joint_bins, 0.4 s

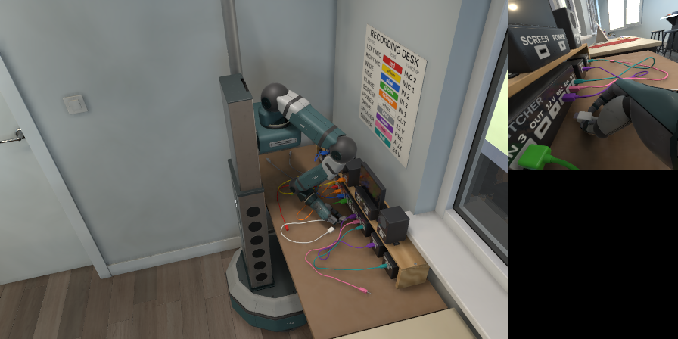R joints 55 105 119 -105 65, 265 -227 12, 78 -16 -61, -19 -98 0, 9, tips 16 29 124, 16 62 125, 7 44 67. Torso joints 773. Base. Camera -246 -1338 1219, 11 79 -60, 97 -21 -9

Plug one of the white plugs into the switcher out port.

128 128 128 128 128 0 128 132 127 128 125 127 128 128 126 128 128 128 128
